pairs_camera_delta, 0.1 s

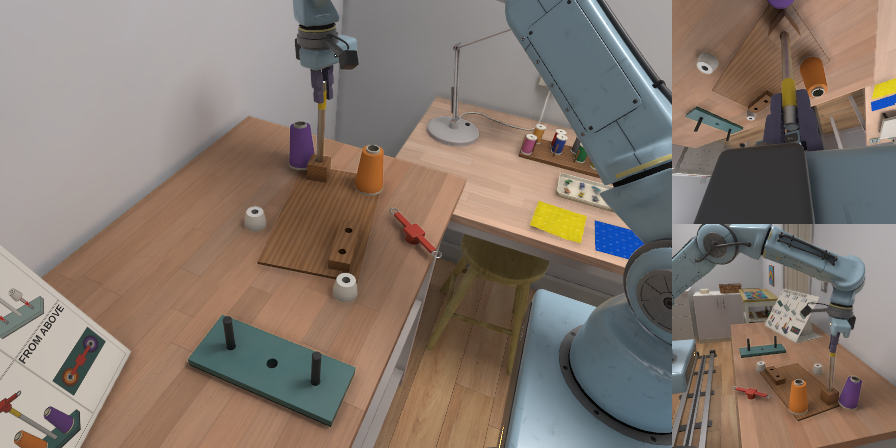R -27 -232 878, 3 81 59, 69 -44 57, 12. Camera 587, 6 -76 -65

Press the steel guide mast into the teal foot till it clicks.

position x=+0 y=+0 z=+0 grip=-12
